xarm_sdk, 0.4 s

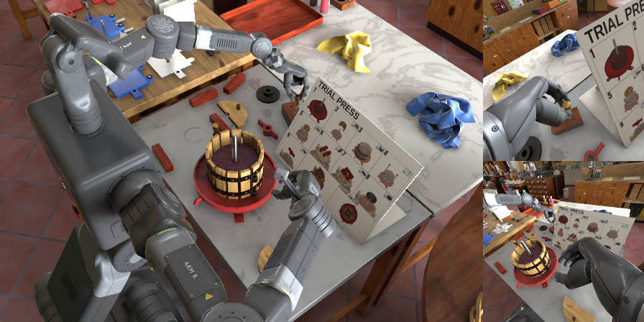R 319 -254 300, -17 65 -74, 97 25 0, 20, tips 15 29 125, 21 64 126, 4 64 125, -12 65 121, -27 67 109. L 677 91 138, -8 -34 -94, -95 31 -3, 13, tips 15 -31 125, 24 -61 126, 7 -58 126, -10 -40 66, -21 -39 59. Base. Camera -122 -719 1185, 36 51 -78, 81 -58 0
right.set_servo_cartesian([319.0, -253.9, 300.5, -179.8, -42.1, 104.6])
right.set_gripper_position(177)
right.move_thumb(15.2, 29.2, 124.6)
right.move_index(21.4, 64.4, 125.8)
right.move_middle(3.9, 63.9, 125.2)
right.move_ring(-12.0, 64.6, 121.4)
right.move_little(-27.0, 67.1, 108.9)
left.set_servo_cartesian([676.7, 91.4, 137.7, -178.2, -20.4, -108.4])
left.set_gripper_position(117)
left.move_thumb(14.8, -31.3, 124.9)
left.move_index(24.1, -60.9, 125.7)
left.move_middle(6.6, -58.1, 126.2)
left.move_ring(-9.6, -40.0, 65.9)
left.move_little(-21.0, -38.6, 59.5)
base.move(0.0, 0.0, 0.0)

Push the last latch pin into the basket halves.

right.set_servo_cartesian([319.2, -254.1, 300.4, -179.8, -42.0, 104.6])
right.set_gripper_position(178)
right.move_thumb(15.3, 29.2, 124.6)
right.move_little(-27.0, 67.2, 108.9)
left.set_servo_cartesian([676.9, 91.1, 140.1, -178.3, -20.4, -108.5])
left.set_gripper_position(0)
left.move_thumb(15.9, -44.8, 120.6)
left.move_index(22.9, -55.2, 123.5)
left.move_middle(5.6, -54.1, 123.2)
left.move_ring(-9.5, -40.0, 61.7)
left.move_little(-20.0, -38.8, 56.2)
base.move(0.1, 0.1, 0.0)
